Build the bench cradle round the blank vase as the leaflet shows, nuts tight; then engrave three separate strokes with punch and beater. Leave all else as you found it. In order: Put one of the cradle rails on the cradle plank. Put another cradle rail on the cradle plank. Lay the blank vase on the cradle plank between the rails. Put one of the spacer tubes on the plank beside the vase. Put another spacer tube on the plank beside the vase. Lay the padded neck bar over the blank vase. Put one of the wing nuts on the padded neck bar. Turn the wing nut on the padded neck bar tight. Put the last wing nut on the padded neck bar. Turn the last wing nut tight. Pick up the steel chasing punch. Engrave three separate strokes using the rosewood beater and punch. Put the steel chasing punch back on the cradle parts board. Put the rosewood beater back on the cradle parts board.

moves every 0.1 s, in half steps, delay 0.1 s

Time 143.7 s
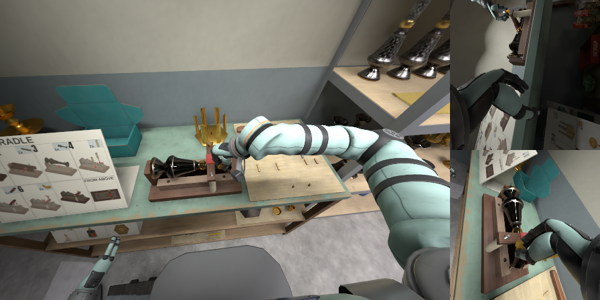C550 R495598317500600500421500562007t513528604i517545605m504549606e589564304 L401655271470550581446561443044t513490604i517433605m503433605e368580225 E494544

R465508486500486502500t501518494i500493497m500491496
R492500494500496502500t502519492i500491496m500490495
Rt501516494i500492497m501491496
Rt501513496i500494498m501492496
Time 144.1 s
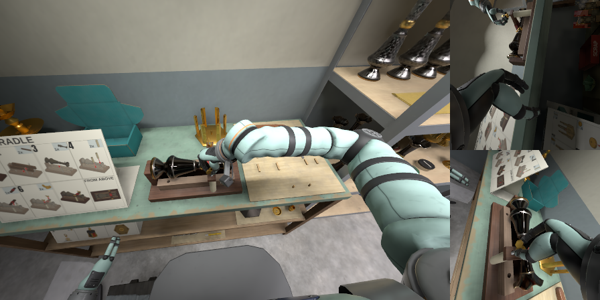C550 R488600314500600499416500555006t513529604i518545605m503549606e581567307 L401655271471550581446561443044t513490604i517433605m503433605e368580225 E494544

hold
hold
R504498500
hold
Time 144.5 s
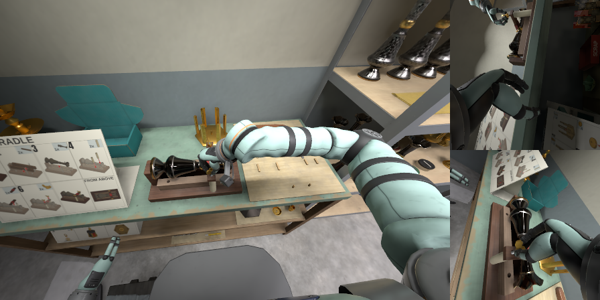C550 R488600314500600499416500555007t513528605i518545605m504549606e581567307 L401655271471550581446561443044t513490604i517433605m503433605e368580225 E494544

hold
hold
R500500496510500496500
R498502494518500491500
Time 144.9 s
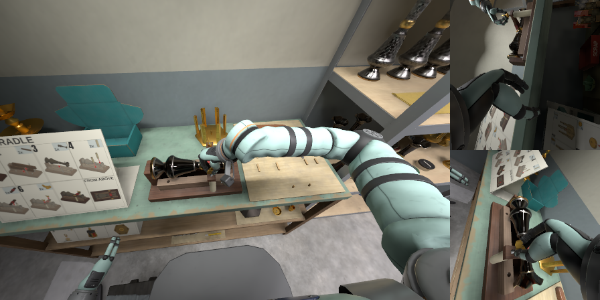C550 R488600314500600500416500555007t513528605i518545605m504549606e582567307 L400655271471550581446561443044t513490604i517433605m503433605e368580225 E494544

hold
hold
R502498498502500500500
hold
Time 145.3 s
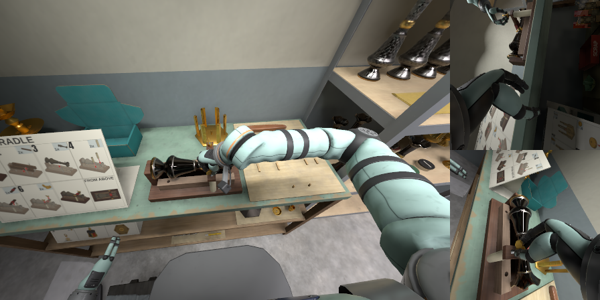C550 R488601314503600507416499555007t513528605i518545605m504549606e580566308 L401655271471550581446561443044t513490604i517433605m503433605e368580225 E494544

hold
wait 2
R502498496
hold
hold
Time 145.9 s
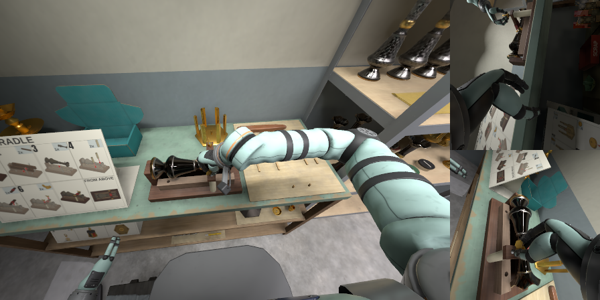C550 R488601314503600508416499555007t513528605i518545605m504549606e579567308 L401655271471550581446561443044t513490604i517433605m503433605e368580225 E494544

hold
R502500498
R502502496
R502502496
R502500498
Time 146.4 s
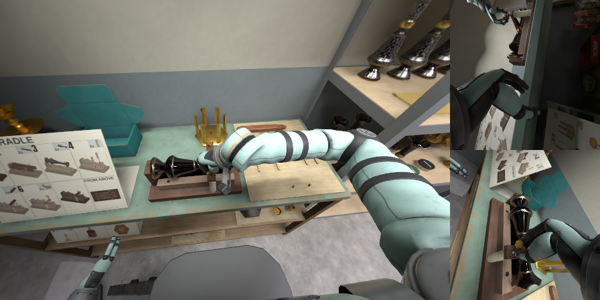C550 R488602313503600508416499555007t513528605i518545605m504549606e579567308 L401655271471550581446561443044t513490604i517433605m503433605e368580225 E494544

R502502498
R502504498
R502504498
R502506498t502515495i499495498
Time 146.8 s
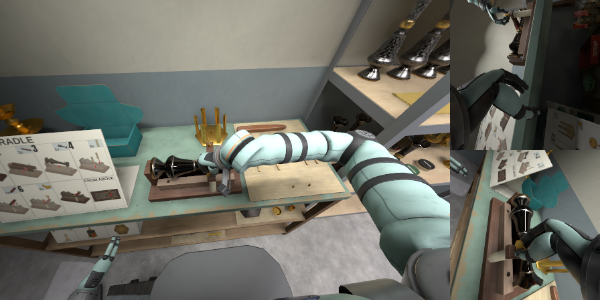C550 R488603313503600508416499555007t513528605i518545605m504549606e579568308 L401655271471550581446561443044t513490604i517433605m503433605e368580225 E494544

hold
hold
hold
R502504498
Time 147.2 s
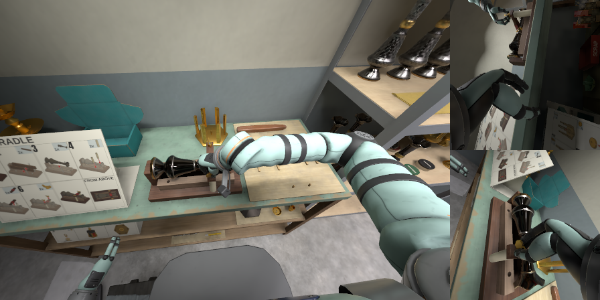C550 R488604313503600508416499555007t514528605i518545605m504549606e579569307 L401655271471550581446561443044t513490604i517433605m503433605e368580225 E494544

R502508498
R502504498m500491496
Rt501516494i499493497m500490495
Rt501518493i499492497
Rt501519493m501489495
R502498498
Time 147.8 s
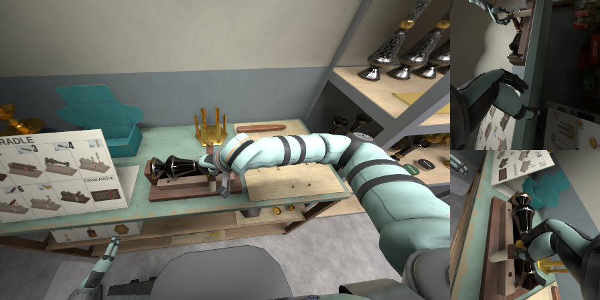C550 R488605314503600508416499554006t514529604i517545605m503549605e579570307 L401655271471550581446561443044t513490604i517433605m503433605e368580226 E494544

hold
R502498498
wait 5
Rt500517494
Rt500508498i500496499m500495498
R502500498t500499500i500501500m500500501
R502502498m500501500
Rt500499500i500502500m500502500
Rt500499500i500503500m500502499
Rt500497500i500504500m500503500
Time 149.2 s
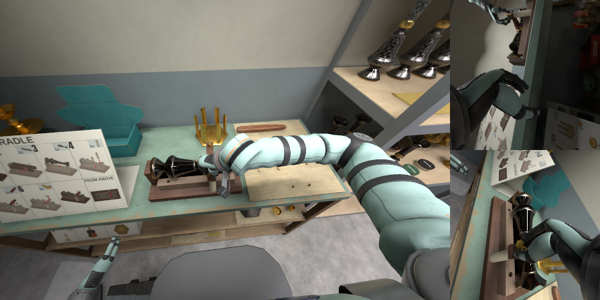C550 R488605313503600508416499555010t514527605i517547605m503551606e579570307 L401655271471550581446561443044t513490604i517433605m503433605e368580226 E494544

Rt500491499i500513499m500509499
Rt499485499i500518499m500513499
Ri500516500m500513499
Rt499493500m500508500
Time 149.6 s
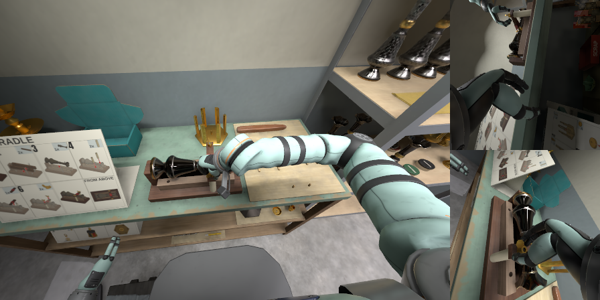C550 R488606313503600508416499555032t513517604i517561604m503561605e579570307 L401655271471550581446561443044t513490604i517433605m503433605e368580225 E494544

Ri500503501
hold
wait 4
R504498500494500504500
R504498502486500509500
